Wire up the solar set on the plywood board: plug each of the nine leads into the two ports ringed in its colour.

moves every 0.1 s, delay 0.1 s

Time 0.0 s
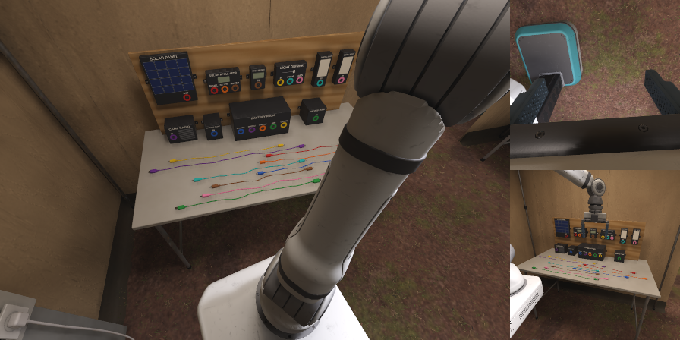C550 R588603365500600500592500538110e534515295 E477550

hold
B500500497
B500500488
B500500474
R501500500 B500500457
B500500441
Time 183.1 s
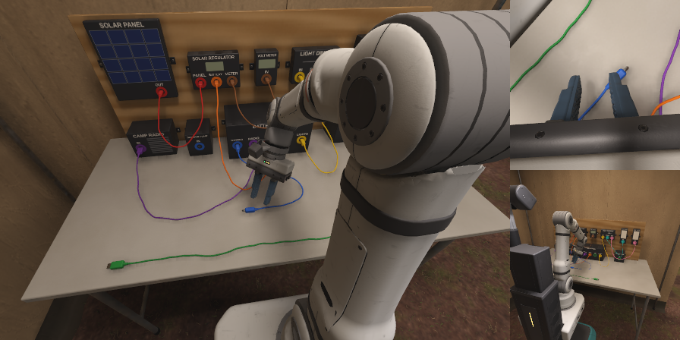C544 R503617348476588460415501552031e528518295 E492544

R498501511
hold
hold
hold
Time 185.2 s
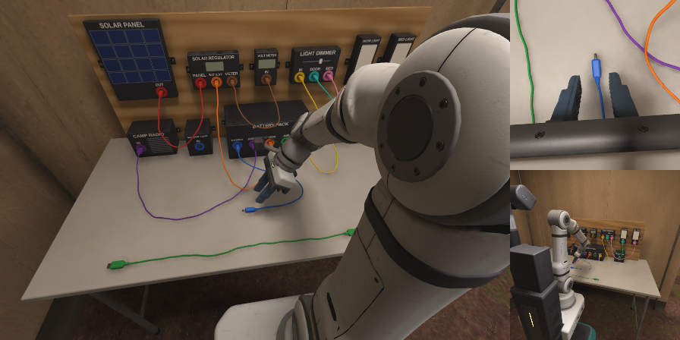C544 R502618349451587494489500599031e532515276 E492544

R487529499
R489526499
R492521499
R495517499
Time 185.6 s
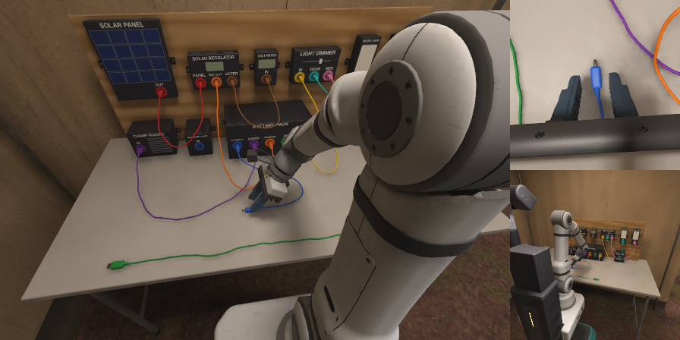C544 R497629348451587494489501599031e531516284 E492544

R497514499
R498512500
R498508500
hold
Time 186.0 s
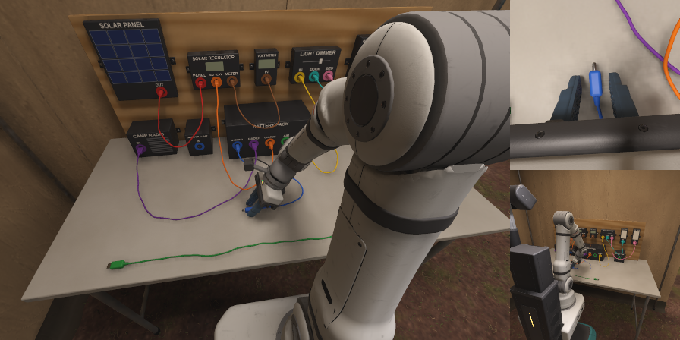C544 R495635348451587494489500599031e530516287 E492544

R499502500500500500469
hold
hold
R500502498
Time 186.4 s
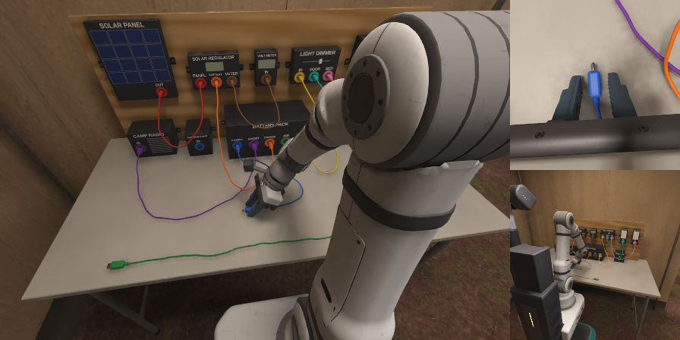C544 R495635349450587495489500599020e530516287 E492544

hold
hold
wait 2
R500489497
R500476493500501499500
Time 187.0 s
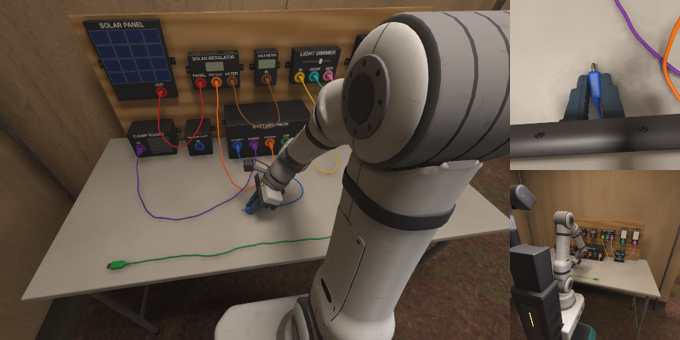C544 R495635348450587495489500599013e530516286 E492544

R502469479501502495500
R504473465501504490500
R499482461500510488500
R492489467500516489500
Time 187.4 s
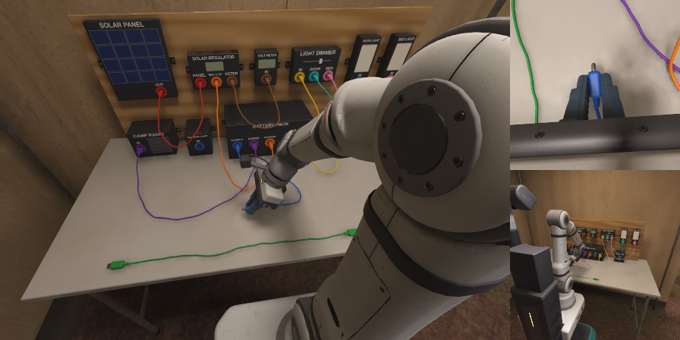C544 R496624339458591498494500600013e533515263 E492544

R482495484499523492500
R476496499499527495500
R472499511499529497500
R471499514499529498500
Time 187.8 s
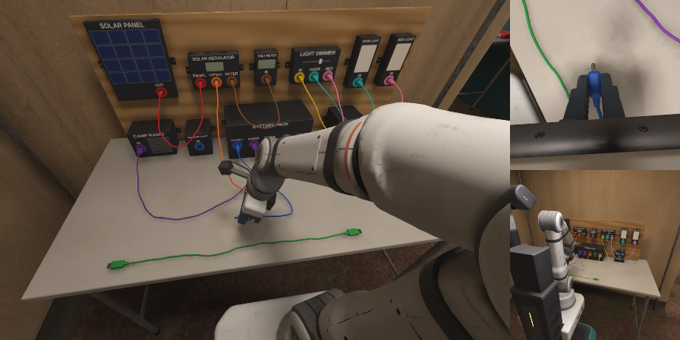C544 R488621333469595508526500597013e537515257 E492544

R473499516500528499500
R475499517500525500500
R477500517500523501500
R477500518500523501500
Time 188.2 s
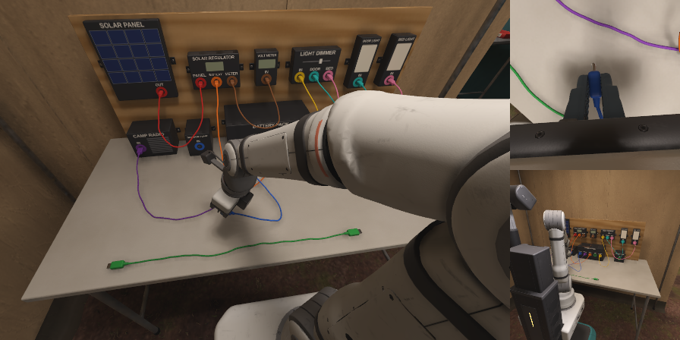C544 R477621341476595519562500579013e535515265 E492544

R475500522501525501500
R472500528501527501500
R469502537502529501500
R468502546504530502500
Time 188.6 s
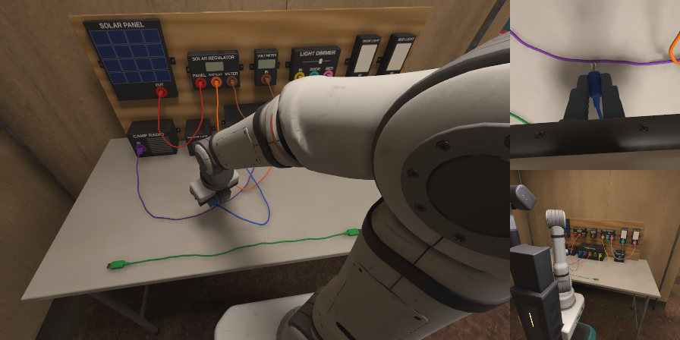C544 R467621350482595526583500556013e526515276 E492544

R468503554506527503500
R471504561507523503500
R476505566508518503500
R481505566509513502500
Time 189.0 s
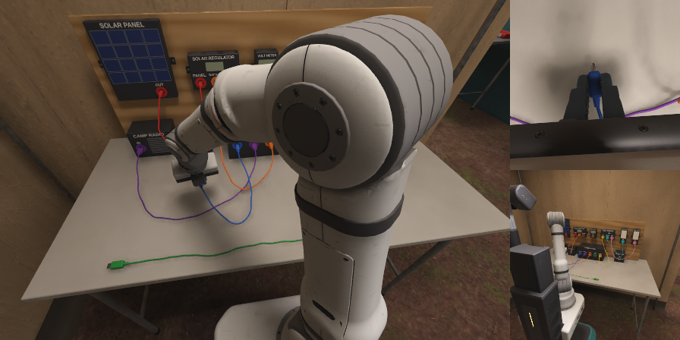C544 R455623372491592538597500523013e511520293 E492544

R486504559509508502500
R490503549508504501500
R496501529505502501500
R499500511
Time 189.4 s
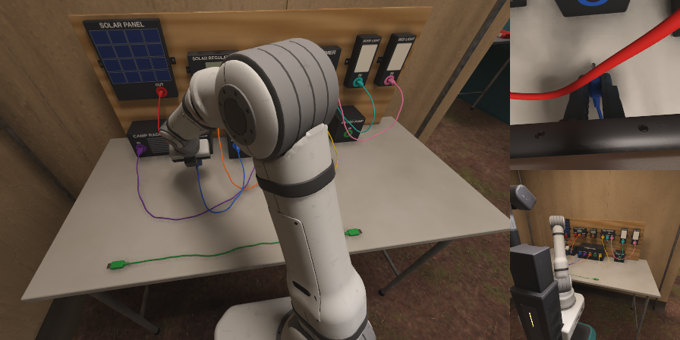C544 R449625395494587549599500513013e503526304 E492544

R501499501
hold
hold
R501499500
R501499502
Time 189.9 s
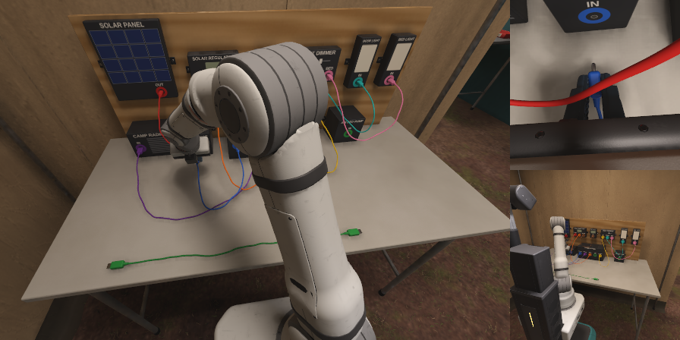C544 R449625395493587549599500513013e503526304 E492544

R501500511
R500500521
R500501526
R499500524
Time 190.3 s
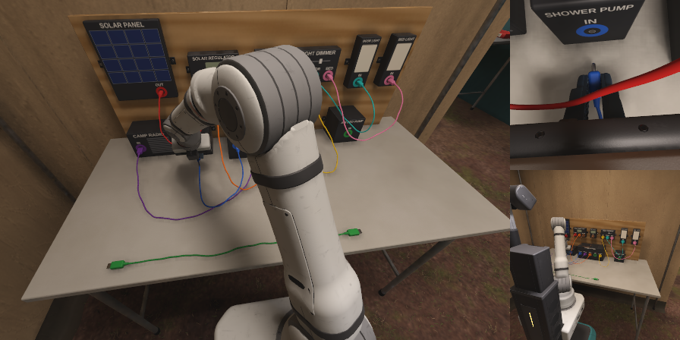C544 R450625402494587549599500513013e502528308 E492544

R498500520
R497500517
R498500514
R499499513
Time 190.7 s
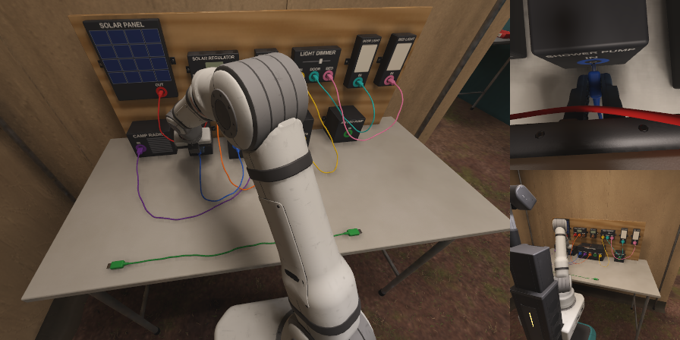C544 R449625409494587549599500513013e500531313 E492544

R499500514
R499500516
R499500515
hold
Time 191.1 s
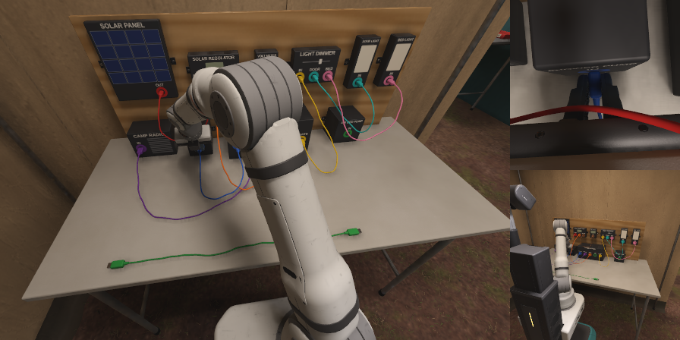C544 R448625411494588547599500513013e499532316 E492544

hold
R500500505
R501500499
R501500498
hold
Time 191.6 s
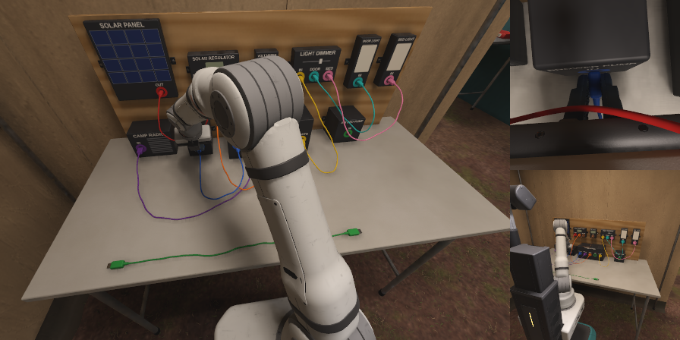C544 R449625410493587549599500513013e500531314 E492544

R501499498
R501499498500500500500
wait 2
R501499498500500500515
hold
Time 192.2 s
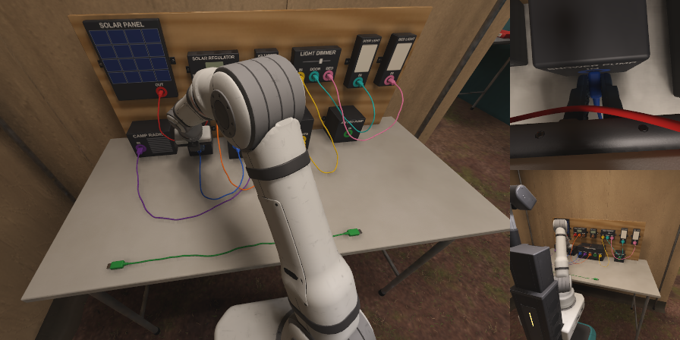C544 R449625410493587550599500514013e500531314 E492544

hold
hold
hold
hold
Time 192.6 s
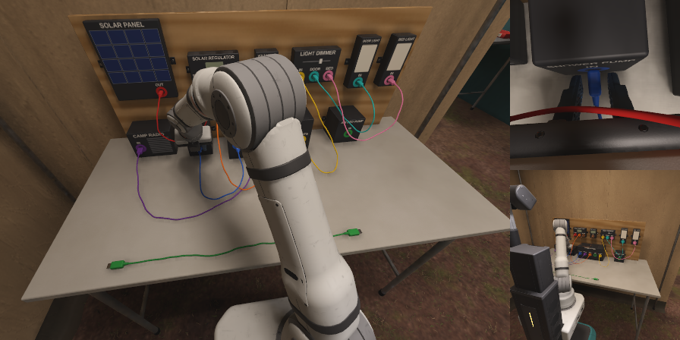C544 R449625410493587550599500514028e500531313 E492544

R501495494
R503486484
R504480470500500500505
R505480458500499500500
R505484448500498500500
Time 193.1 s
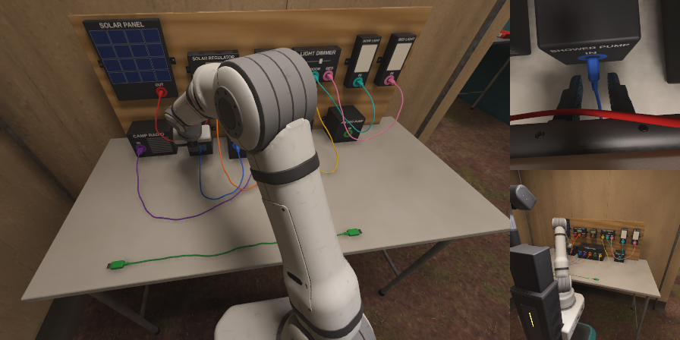C544 R450619402493587550599500514028e504525304 E492544

R506486439500497500500
R504489433500494500500
R499491431499489500500
R492494431499482499500
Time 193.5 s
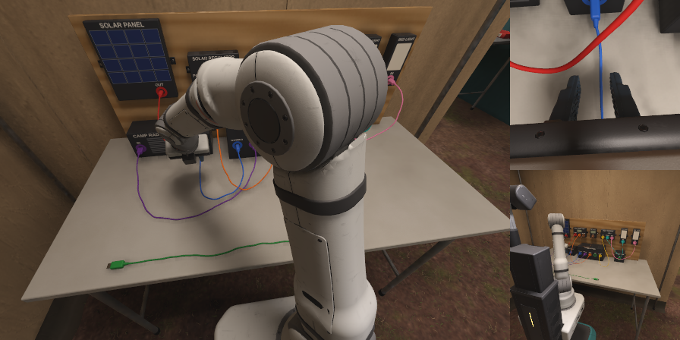C544 R451614377490586550598500520033e515518287 E492544

R484495433499475499500
R479497437499469500500
R476498444499467500500
R476499452499468500500
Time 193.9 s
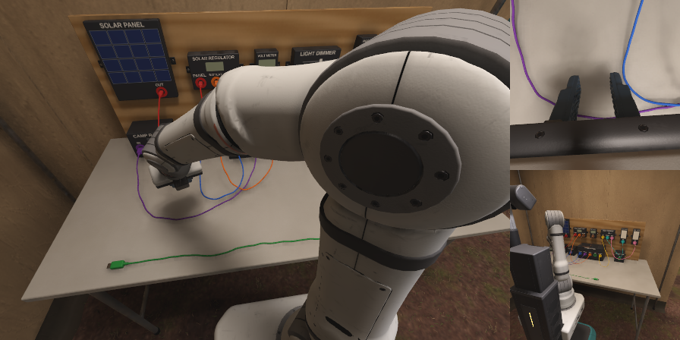C544 R445612351474586543585500553033e524515275 E492544

R477499461499472500500
R480499468499475501500
R481500471499476501500
R480501468500474500500
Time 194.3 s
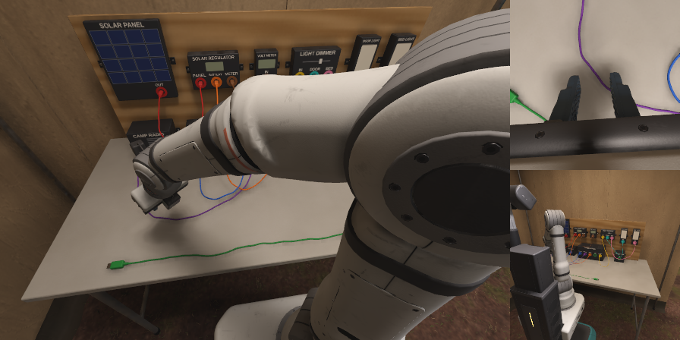C544 R436612336460587530559500581033e527515272 E492544

R478501463500470500500
R476503459499467500500
R476505457499466500500
R478509459499469500500
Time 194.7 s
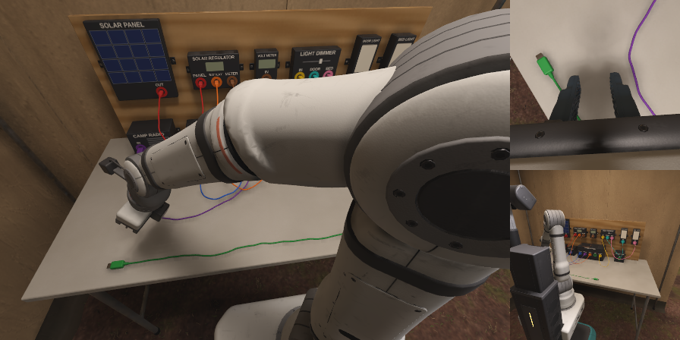C544 R427613321451587511522500598033e524515273 E492544

R483514464500475501500
R489513475500483501500
R495508487
R499501497499497500500
